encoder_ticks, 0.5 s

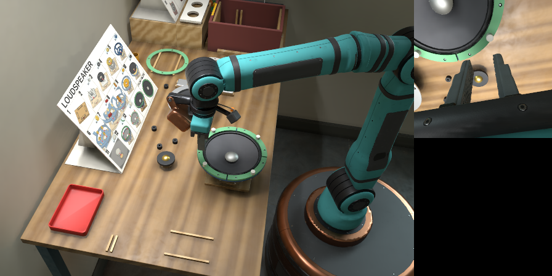R joints -22 -4 99 0 85 22, 579 209 1006, 0 -1 -100, 0 100 -1, 28. Base. Camera 448 965 1848, 11 -67 -73, -98 -19 3
1796,2006,3173,2043,3012,2300,28,0,0,2048

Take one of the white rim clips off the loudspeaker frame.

1777,1998,3196,2047,2999,2319,28,0,0,2048
